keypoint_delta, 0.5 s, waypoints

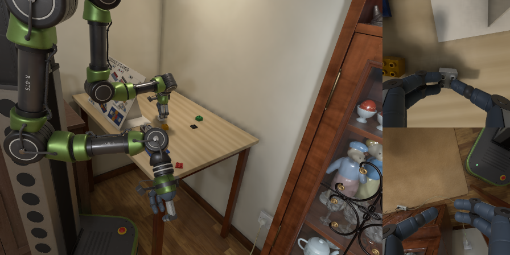R -23 640 582, -1 99 -12, -52 10 85, 25, tips 0 -22 130, 12 20 130, -12 20 130. L -97 674 1326, 0 100 0, -42 0 91, 15, tips 0 16 130, 12 -16 131, -12 -16 131. Base. Camera 698, 5 48 88, 99 -11 0

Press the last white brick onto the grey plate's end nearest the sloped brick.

R500500500t500500499i500500500m500500500 L536458451514500489488500512t500494497i500505497m500505497 B500500500
